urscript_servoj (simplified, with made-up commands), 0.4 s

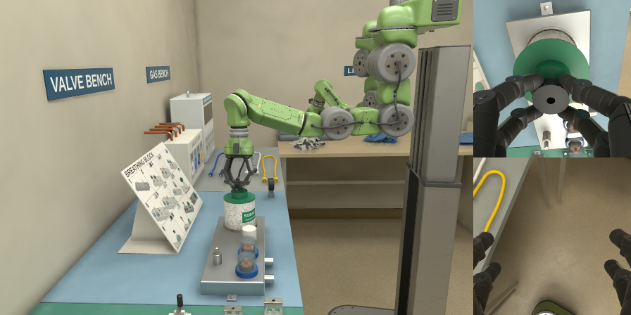R joints 60 -24 74 68 36 -109 125, 325 -622 1055, 24 -41 -88, -86 -50 0, 119, tips 19 -68 146, 18 67 147, -18 67 147, -18 -67 146. L joints 10 -6 81 34 46 -138 40, 530 305 1035, 0 11 -99, -100 1 0, 15, tips 19 14 145, 18 -17 145, -18 -16 146, -18 13 146. Torso joints 808. Base. Camera 286 1389 1407, 22 -94 -25, -98 -21 -3
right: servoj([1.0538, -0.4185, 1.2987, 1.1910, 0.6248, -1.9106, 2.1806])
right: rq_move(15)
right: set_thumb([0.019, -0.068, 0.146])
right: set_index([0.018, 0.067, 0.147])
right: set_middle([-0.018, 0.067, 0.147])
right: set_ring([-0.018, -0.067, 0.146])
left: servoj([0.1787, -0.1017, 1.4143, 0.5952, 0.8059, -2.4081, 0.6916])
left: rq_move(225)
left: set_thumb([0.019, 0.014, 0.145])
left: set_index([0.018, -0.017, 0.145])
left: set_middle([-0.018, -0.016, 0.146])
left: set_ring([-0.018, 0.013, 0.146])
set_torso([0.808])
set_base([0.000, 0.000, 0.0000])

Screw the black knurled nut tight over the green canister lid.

right: set_index([0.018, 0.068, 0.147])
right: set_ring([-0.018, -0.068, 0.146])
left: servoj([0.2089, -0.1504, 1.3174, 0.8155, 0.8660, -2.4173, -0.1281])
left: rq_move(254)
left: set_thumb([0.018, 0.003, 0.141])
left: set_index([0.020, 0.000, 0.139])
left: set_middle([-0.016, 0.000, 0.138])
left: set_ring([-0.016, -0.003, 0.139])
set_base([0.000, 0.000, -0.0001])
